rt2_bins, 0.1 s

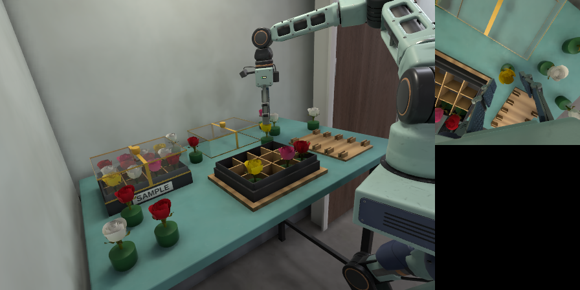R 531 -127 123, 0 1 -100, 58 -81 -1, 64. Base. Camera -42 590 371, 73 -58 -35, -66 -75 -12

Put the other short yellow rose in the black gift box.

0 128 128 120 128 128 128 137 128 128 128
